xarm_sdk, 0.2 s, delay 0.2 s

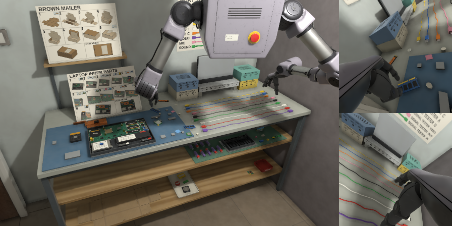R 320 -370 172, 0 0 -100, 97 25 0, 96, tips 15 -12 123, 26 105 124, 5 106 125, -16 106 122, -40 102 103. L 362 374 51, -1 1 -100, -88 48 1, 9, tips 15 -29 124, 22 -64 126, 5 -43 74, -11 -40 66, -27 -38 60. Base. Camera -1025 301 814, 86 -2 -52, -2 -100 0
right.set_servo_cartesian([320.0, -369.7, 172.5, 179.8, -0.1, 104.3])
right.set_gripper_position(850)
right.move_thumb(15.0, -12.0, 123.1)
right.move_index(25.9, 105.5, 124.4)
right.move_middle(5.0, 106.3, 125.3)
right.move_ring(-16.1, 106.2, 121.7)
right.move_little(-39.7, 102.0, 103.2)
left.set_servo_cartesian([361.7, 374.1, 50.7, 179.5, 0.1, -118.6])
left.set_gripper_position(81)
left.move_thumb(15.0, -29.5, 124.1)
left.move_index(21.9, -63.6, 125.7)
left.move_middle(5.0, -43.5, 74.4)
left.move_ring(-11.3, -40.1, 66.0)
left.move_little(-27.1, -38.1, 59.7)
base.move(0.0, 0.0, 0.0)

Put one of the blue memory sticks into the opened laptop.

right.set_servo_cartesian([319.9, -370.1, 172.6, 179.9, -0.1, 104.3])
right.move_thumb(15.0, -11.9, 123.1)
right.move_index(25.9, 105.4, 124.4)
right.move_middle(5.0, 106.2, 125.3)
right.move_ring(-16.1, 106.2, 121.8)
left.set_servo_cartesian([356.7, 363.8, 29.6, 179.6, 0.1, -118.6])
left.set_gripper_position(82)
left.move_thumb(15.1, -29.3, 124.2)
left.move_index(22.4, -63.7, 125.7)
left.move_middle(5.0, -43.8, 74.7)
left.move_ring(-11.6, -40.0, 66.1)
left.move_little(-27.5, -38.0, 59.8)
base.move(0.0, 0.1, 0.0)
